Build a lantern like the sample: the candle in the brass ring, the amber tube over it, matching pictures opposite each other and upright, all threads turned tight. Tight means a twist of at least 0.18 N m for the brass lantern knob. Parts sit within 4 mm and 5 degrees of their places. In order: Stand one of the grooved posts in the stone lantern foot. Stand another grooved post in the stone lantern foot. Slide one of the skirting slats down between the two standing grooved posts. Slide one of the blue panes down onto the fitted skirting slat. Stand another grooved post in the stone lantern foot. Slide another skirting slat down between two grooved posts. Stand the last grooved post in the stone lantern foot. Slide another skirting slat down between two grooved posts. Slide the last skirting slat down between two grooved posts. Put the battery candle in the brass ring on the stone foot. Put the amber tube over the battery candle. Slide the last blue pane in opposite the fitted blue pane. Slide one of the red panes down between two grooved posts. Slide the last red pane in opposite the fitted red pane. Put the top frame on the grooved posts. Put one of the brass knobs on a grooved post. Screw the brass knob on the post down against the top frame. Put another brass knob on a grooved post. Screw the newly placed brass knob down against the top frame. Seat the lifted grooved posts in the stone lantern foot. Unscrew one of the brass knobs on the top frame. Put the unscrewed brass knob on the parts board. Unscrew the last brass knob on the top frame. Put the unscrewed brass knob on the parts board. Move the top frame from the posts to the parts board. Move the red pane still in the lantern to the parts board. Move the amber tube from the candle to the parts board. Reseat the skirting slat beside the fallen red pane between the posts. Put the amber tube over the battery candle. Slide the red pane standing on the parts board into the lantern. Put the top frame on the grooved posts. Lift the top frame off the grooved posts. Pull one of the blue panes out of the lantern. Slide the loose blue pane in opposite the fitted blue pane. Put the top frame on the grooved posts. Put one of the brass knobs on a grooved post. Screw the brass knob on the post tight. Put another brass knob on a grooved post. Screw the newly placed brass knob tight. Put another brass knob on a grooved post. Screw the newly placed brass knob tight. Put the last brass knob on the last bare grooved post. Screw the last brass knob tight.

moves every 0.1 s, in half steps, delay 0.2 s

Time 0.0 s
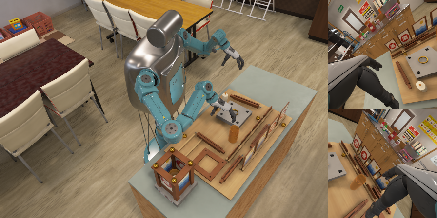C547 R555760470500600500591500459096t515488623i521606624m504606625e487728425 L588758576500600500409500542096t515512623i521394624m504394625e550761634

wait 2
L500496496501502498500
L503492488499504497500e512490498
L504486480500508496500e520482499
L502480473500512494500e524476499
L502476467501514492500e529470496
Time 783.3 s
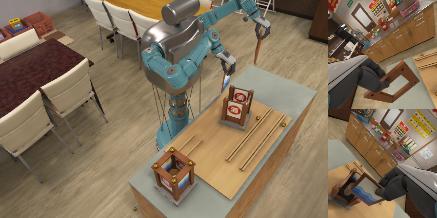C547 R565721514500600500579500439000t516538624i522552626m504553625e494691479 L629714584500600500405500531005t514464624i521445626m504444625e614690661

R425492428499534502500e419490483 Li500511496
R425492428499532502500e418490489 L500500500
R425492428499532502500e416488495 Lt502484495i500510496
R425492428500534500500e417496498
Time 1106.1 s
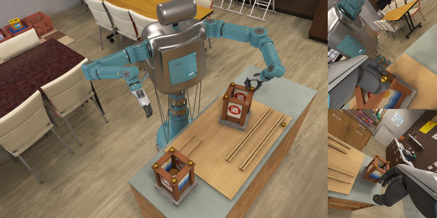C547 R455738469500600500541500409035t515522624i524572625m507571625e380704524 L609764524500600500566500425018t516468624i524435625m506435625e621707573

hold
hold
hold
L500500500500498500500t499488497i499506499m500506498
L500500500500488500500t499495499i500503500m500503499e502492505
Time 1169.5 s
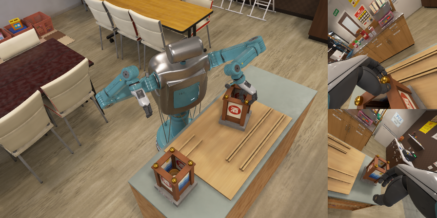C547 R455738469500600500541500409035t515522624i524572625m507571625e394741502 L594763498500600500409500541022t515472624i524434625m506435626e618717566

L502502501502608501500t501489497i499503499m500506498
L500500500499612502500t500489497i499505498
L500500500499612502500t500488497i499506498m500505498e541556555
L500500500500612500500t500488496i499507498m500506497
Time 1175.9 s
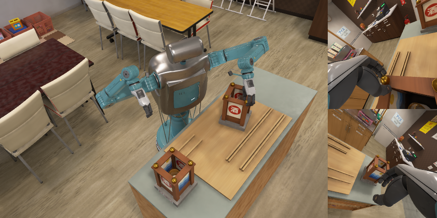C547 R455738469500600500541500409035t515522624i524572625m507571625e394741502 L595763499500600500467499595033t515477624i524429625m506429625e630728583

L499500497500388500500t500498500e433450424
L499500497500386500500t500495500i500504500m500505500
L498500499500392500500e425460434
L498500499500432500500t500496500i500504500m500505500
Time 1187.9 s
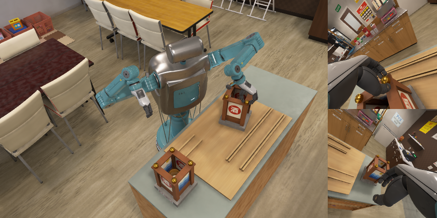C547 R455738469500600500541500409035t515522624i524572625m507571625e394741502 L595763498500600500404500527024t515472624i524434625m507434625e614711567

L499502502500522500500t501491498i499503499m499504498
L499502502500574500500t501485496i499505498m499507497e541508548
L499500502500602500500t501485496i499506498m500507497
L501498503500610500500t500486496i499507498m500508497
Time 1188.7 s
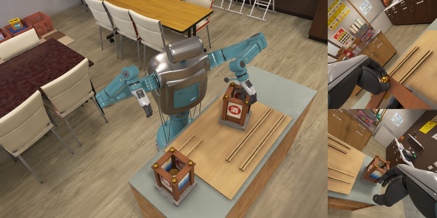C547 R455738469500600500541500409035t515522624i524572625m507571625e394741502 L594763499500600501443500582018t516469624i523437625m506436625e623717576

L502500501499612502500
L503498499499608502500t499488496i499506498m500507498
L503500499499608502500t499489497i500505498m500506498
L501500498500610500500t499490497e499526454
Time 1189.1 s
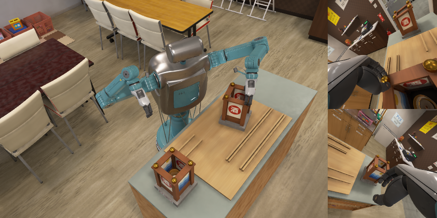C547 R455738469500600500541500409035t515522624i524572625m507571625e394741502 L595763499500600501521499598017t516469624i523437625m506436625e631730585

L501500498500612500500
L501500498499612502500i499505499
L501500498499612502500t499489497e466504405
L499500497500612500500
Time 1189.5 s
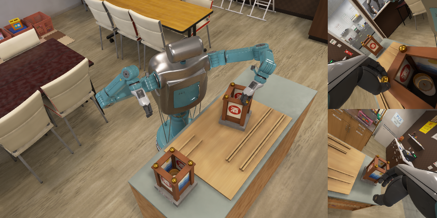C547 R455738469500600500541500409035t515522624i524572625m507571625e394741502 L595763499500600500585499553018t516469624i524437625m506436625e632736577

L499498497500588500500
L499498497502544501500
Lt498490497i499504499m500505498
L498500499501502498500t498491497
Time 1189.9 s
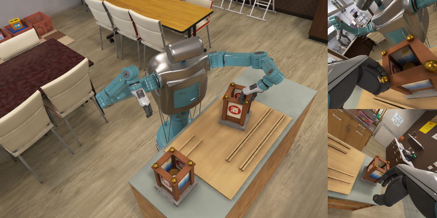C547 R455738469500600500541500409035t515522624i524572625m507571625e394741502 L595763498499600500600501490018t516469624i524437625m506436625e624738559

hold
Lt498492498
Lt499496499i500502499m500502499
L500498500500496500500t501500500i500499500m500500501
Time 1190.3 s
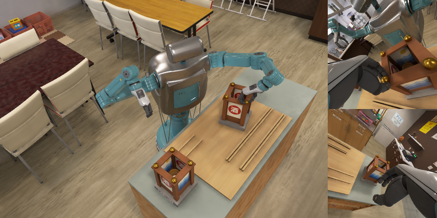C547 R455738469500600500541500409035t515522624i524572625m507571625e394741502 L595763498500600500599500485018t516469624i524437625m506436625e623738557

L500500500500470500500t500501500m500499500
L500500500501430498500t500501500i500498500m500498500e534494561
L502500501501400498500t500501500i500497500m500498499
L501498503500390500500t500502500i500497500m500497500
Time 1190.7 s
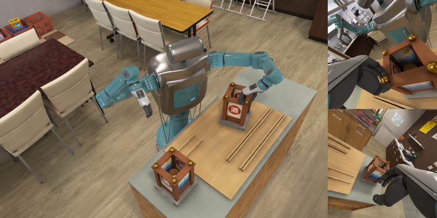C547 R455738469500600500541500409035t515522624i524572625m507571625e394741502 L595763498500600500600500500021t516471624i524436625m506435626e624738559

L499500502499388502500t500505500i500495500m500495500e528488593
L499500502497388501500t499505500
L497498501497390501500
L497500501499392502500e496468537
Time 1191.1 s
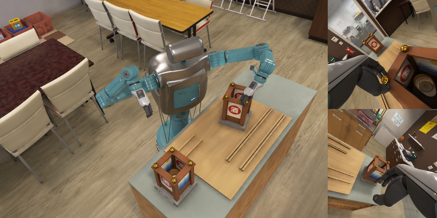C547 R455738469500600500541500409035t515522624i524572625m507571625e394741502 L595764499501600501569499572029t516474624i524431625m507431625e632736577

L498500499499392502500
L498500499499390502500e475446492
L498500499500388500500
L499498497500388500500
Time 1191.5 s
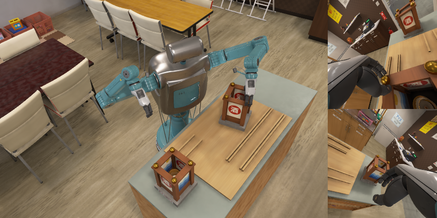C547 R455738469500600500541500409035t515522624i524572625m507571625e394741502 L595763499500600500497500600033t515477624i524429625m507429625e631729585

L499498497500388500500t500499500m500501500e441438436
L501500498498388499500t500494499i500502500m500503499
L500500500500388500500t500496500i500504500m500504500e428452427
L498500499500388500500t500496500i500504500m500505500
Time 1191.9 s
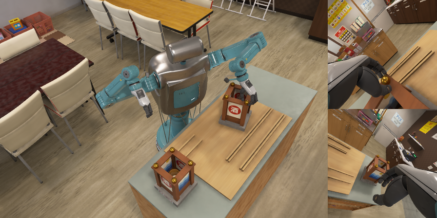C547 R455738469500600500541500409035t515522624i524572625m507571625e394741502 L595763499500600500425500566032t515476624i524429625m506429625e622716576

L498498499500410500500i500504500
L499500497500454500500t500498500i500504500m500504500
L500502500500510500500t500499500i500501500m500501500
L499502502500564500500t500494499i499502500m500503499e537506542
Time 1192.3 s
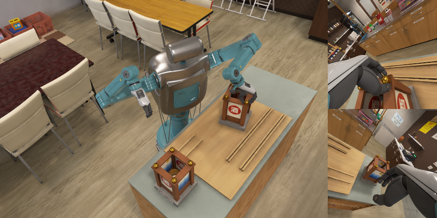C547 R455738469500600500541500409035t515522624i524572625m507571625e394741502 L594763498500600500400500502023t516472624i524434625m506434625e608709562

L499500502500600500500t501489497i499504499m500505498
L502500501500612500500t501487496i499506498m500506497
L502500501500612500500t501488496i499507497m500506497e569548576
L500500500499610502500t500486496i499509497m499507497
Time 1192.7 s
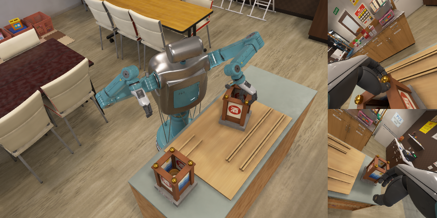C547 R455738469500600500541500409035t515522624i524572625m507571625e394741502 L594763499500600500413500550019t516469624i523435625m506436625e614711568

L500498500499612502500i499508498m499507498
L500498500500612500500t500488497m500506499e542558547
L500498500498610499500t501487496m500507498
L500498500498608499500
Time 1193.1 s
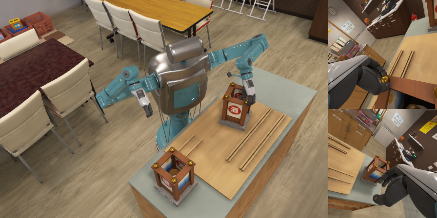C547 R455738469500600500541500409035t515522624i524572625m507571625e394741502 L595763499499600501477499597018t516469623i523435625m506437624e628723582

L503500499500608500500
L501500498500610500500
L500500500500612500500e491520436
L500500500500612500500t500488496m500505498
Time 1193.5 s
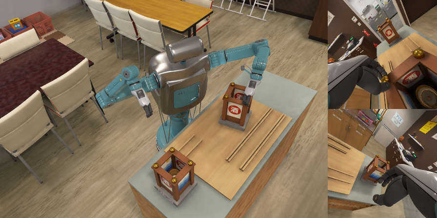C547 R455738469500600500541500409035t515522624i524572625m507571625e394741502 L595763499500600501553500585018t516469624i523435625m506437625e632733584

L500500500500612500500e469506410
L498500499500614500500
L498500499498596499500t500493498i500504499m500503499
L498500499500550500500t500499500i500501500m500501500
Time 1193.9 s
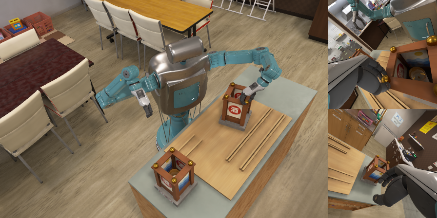C547 R455738469500600500541500409035t515522624i524572625m507571625e394741502 L595763498500600500598500519018t516469623i523436625m506437625e629737568

L500498500501496498500t500501500i500499500m500499500
L501500503501440498500t500501500i500498500m500498500e530490555
L501500503499404497500t500501500i500497500m500497500
L501500503500390500500t500502500i500497500m500497500
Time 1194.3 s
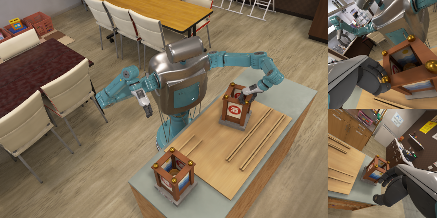C547 R455738469500600500541500409035t515522624i524572625m507571625e394741502 L595763498500600500600500496021t516471624i524435625m506437625e624738558

L500500500500386500500t500504500i500496500m500494500e529488591
L500500500500386500500t499505500m500494500
L499498502497388501500m500496500
L499498502497392501500e497466546
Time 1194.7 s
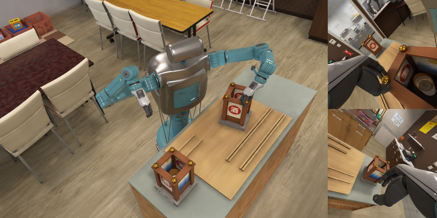C547 R455738469500600500541500409035t515522624i524572625m507571625e394741502 L595764498501600501572499569028t516474624i524431625m506431625e631735576

L497500501497392501500
L496500499500392500500
L498500499500390500500
L499498497500388500500e455434456
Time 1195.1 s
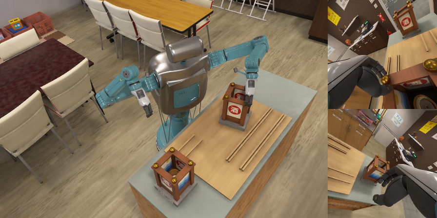C547 R455738469500600500541500409035t515522624i524572625m507571625e394741502 L595764499500600500501500600033t515477624i524430625m506429625e631728586

L499498497498386499500
L498498499498386499500e432438432
L498500499500402500500
L500500500500442500500
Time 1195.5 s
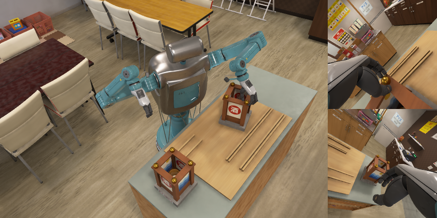C547 R455738469500600500541500409035t515522624i524572625m507571625e394741502 L595763499500600500428500569033t515477624i524430625m506429625e622716577

L500500500
hold
hold
hold
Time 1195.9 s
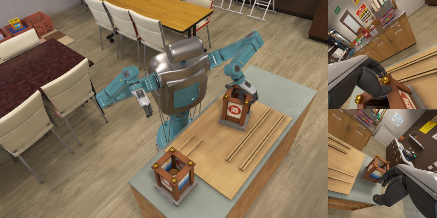C547 R455738469500600500541500409035t515522624i524572625m507571625e394741502 L595763499500600500408500539033t515477624i524430625m506429625e613710568

Li500501500m500501500
Lt500496500i500504500m500505500
hold
Li500504500m500505500
Lt500497500i500505500m500505500
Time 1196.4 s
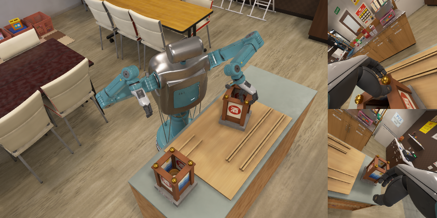C547 R455738469500600500541500409035t515522624i524572625m507571625e394741502 L594763499500600500408500539031t515476624i524431625m506430625e613710568

Lm500505500
Lt500497500i500505500m501500500
Li500499500
Lt500496499i500503499m500504499
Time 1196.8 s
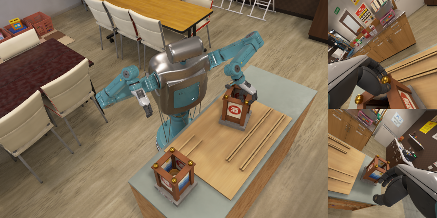C547 R455738469500600500541500409035t515522624i524572625m507571625e394741502 L595763498500600500408500539021t515472624i524436625m506436626e614710568

Lt501486496i499508498m499510497
Lt502480493i498512496m499513495
L498500499500502500500
L498500499500510500500t502480493i498511496m500512495
L500500500500518500500t502479493
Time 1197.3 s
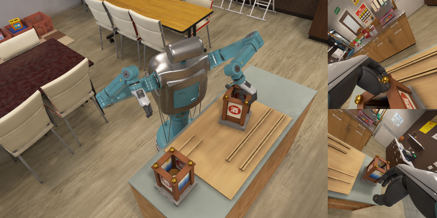C547 R455738469500600500541500409035t515522624i524572625m507571625e394741502 L595763498500600500408500540017t516470624i524438625m506437625e614710568

L500500500499522502500t502478492i498512496m499513495
L498500499500524500500
L500500500500524500500
L499500502500522500500t500478492m500512495
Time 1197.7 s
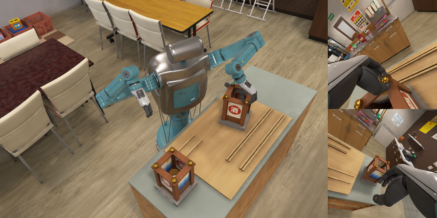C547 R455738469500600500541500409035t515522624i524572625m507571625e394741502 L595763498500600500414500551016t517469624i524439625m506438625e616711570

L500500500500514500500
hold
Lt500476492
Lt500473490i498514496m500514494
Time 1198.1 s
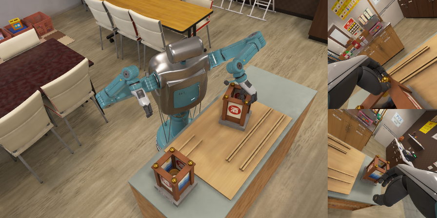C547 R455738469500600500541500409035t515522624i524572625m507571625e394741502 L595763498500600500421500562016t517469624i524439625m506438625e619713573

L499500502499502502500t500472489i498514495m500514493
L500500500500510500500e503498510
L500500500500518500500
L497500501500522500500t499475490i497512495m499513494
L498500499500522500500t498479492i497510496m499511495
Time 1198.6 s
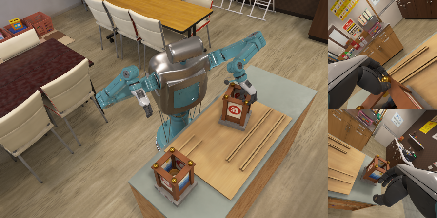C547 R455738469500600500541500409035t515522624i524572625m507571625e394741502 L595763498500600500423500564016t517469624i525439625m506438625e619713574

L500500500500516500500t499477491i497512496m500513494
Lt499474489i498514495m500514493
Lt500472489m500515493
hold
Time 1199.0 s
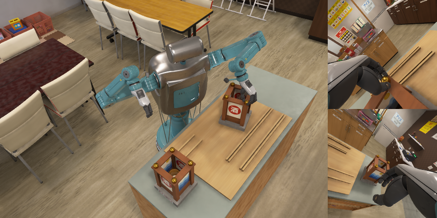C547 R455738469500600500541500409035t515522624i524572625m507571625e394741502 L594763498500600500433501574016t517469624i524439625m506438625e621715577

L500500500502502501500
L500500500502518501500
L499500502500538500500
L499500502500546500500
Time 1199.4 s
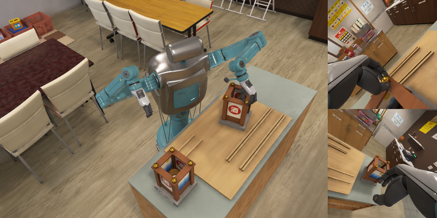C547 R455738469500600500541500409035t515522624i524572625m507571625e394741502 L595763498500600500434500575016t517469624i525439625m506438625e622715577

L500500500500544500500
L500500500499528502500
hold
L500500500500502500500
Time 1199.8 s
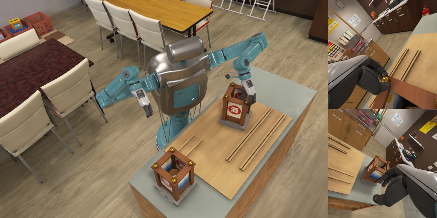C547 R455738469500600500541500409035t515522624i524572625m507571625e394741502 L595763498500600500458500591016t517469624i525439625m506438625e626721581

hold
L499500502500502500500
L499500502500510500500e502500507
L500500500500520500500e505504510
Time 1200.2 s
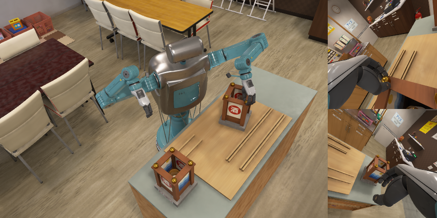C547 R455738469500600500541500409035t515522624i524572625m507571625e394741502 L595763498500600500463500593016t517469624i525439625m506438625e627722582

L500500500500524500500
L500500500500522500500
L500500500500514500500t498473489
hold
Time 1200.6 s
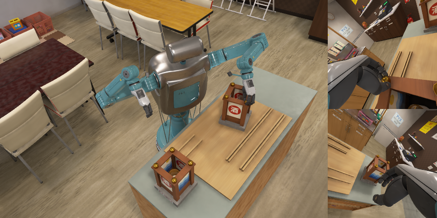C547 R455738469500600500541500409035t515522624i524572625m507571625e394741502 L595763498500600500475500597016t517469624i525439625m506438625e628723584

hold
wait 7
L499500502500512500500
L499500502500520500500
L500500500502524501500t497472489m499514494
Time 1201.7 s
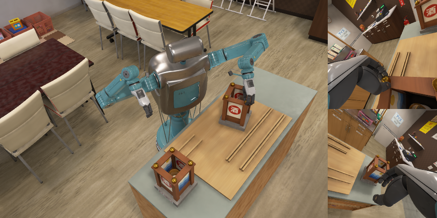C547 R455738469500600500541500409035t515522624i524572625m507571625e394741502 L595763498500600500479500598016t517469624i525439625m506438625e629724584

L500500500502524501500
L500500500499516502500
hold
hold
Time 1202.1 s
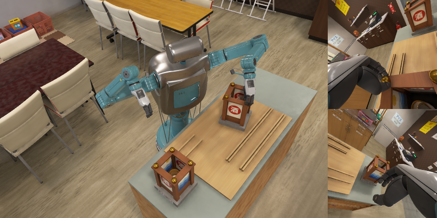C547 R455738469500600500541500409035t515522624i524572625m507571625e394741502 L595763498500600500494500600015t517469624i525439625m505438625e630726585

hold
hold
Lt496473488
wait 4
L500500500500510500500
L500500500500520500500
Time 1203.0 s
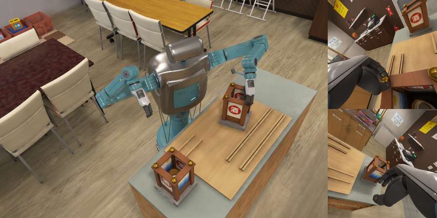C547 R455738469500600500541500409035t515522624i524572625m507571625e394741502 L595763498500600500496500600015t517469624i525439625m505438625e630727586

L502500501500524500500
L502500501500524500500
L500500500t495473489
L500500500500506500500
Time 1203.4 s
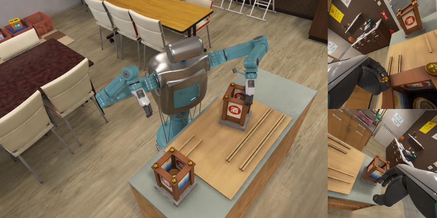C547 R455738469500600500541500409035t515522624i524572625m507571625e394741502 L595763498500600500507500600015t517469623i525439625m505438625e631728586

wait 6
Lt494473489
hold
hold
L500500500500510500500
L500500500500516500500
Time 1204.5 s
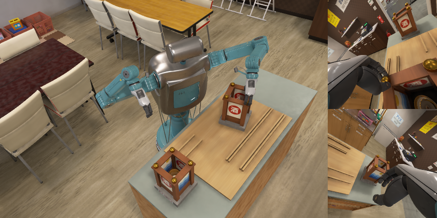C547 R455738469500600500541500409035t515522624i524572625m507571625e394741502 L595763498500600500513501599015t517469624i525439625m505438625e631729586

L502500501500514500500
hold
hold
hold
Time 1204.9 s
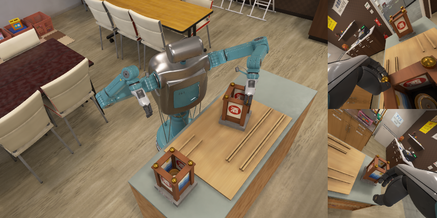C547 R455738469500600500541500409035t515522624i524572625m507571625e394741502 L595763499500600499520501598015t517469624i525439625m505438625e632730586

Lt493473489
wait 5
Lt496480492i497511496m500511495
Lt497493498i499504499m500504499
Lt500501500i500499500m500499500
Lt500501500i501499500
Lt499502500i500498500m500498500
L500500500t499502500i500498500m500498500
Lt499505500i500494500m500494500
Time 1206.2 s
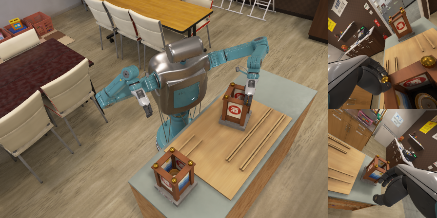C547 R455738469500600500541500409035t515522624i524572625m507571625e394741502 L595763499500600499521501598019t518471624i525437625m505437626e632730586

Lt498507500i499492500m501493500
Lt498505500i499494500
hold
hold
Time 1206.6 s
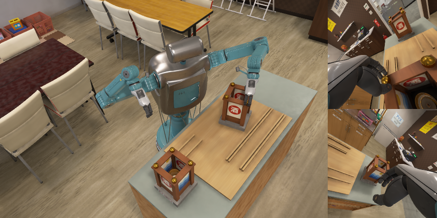C547 R455738469500600500541500409035t515522624i524572625m507571625e394741502 L595763499500600500521500598029t517475624i525431625m505431626e632730586

hold
hold
L500472500t500501501i500499500m501499500e492482499
L504442506
L515430523
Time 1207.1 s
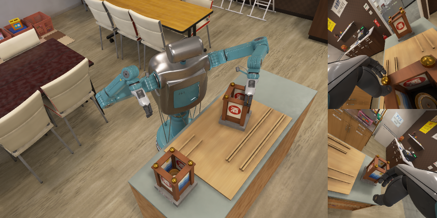C547 R455738469500600500541500409035t515522624i524572625m507571625e394741502 L595763499500600500522500598034t515478624i524429625m506429626e632730586

L531434542
L545444556
L550456565
L551460567
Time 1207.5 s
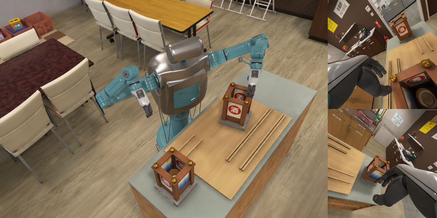C547 R455738469500600500541500409035t515522624i524572625m507571625e394741502 L599749505500600499522501598036t515479625i524428625m507428626e631727589

L550460569
L550460569
L549462567503500499500
L544468558e503514519
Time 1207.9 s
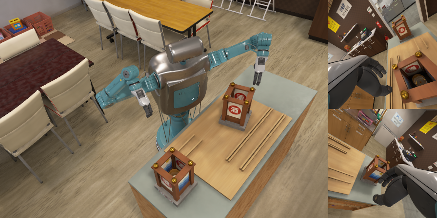C547 R455738469500600500541500409035t515522624i524572625m507571625e394741502 L610740519500600499522501598036t515479625i524428625m507428626e633731599

L536474546e505514510
L520486525
hold
L500500500
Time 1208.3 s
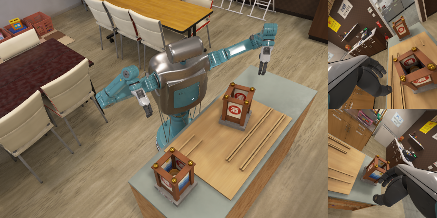C547 R455738469500600500541500409035t515522624i524572625m507571625e394741502 L619733531500600500522500598036t515479625i524428625m507428626e634734605

hold
hold
hold
hold
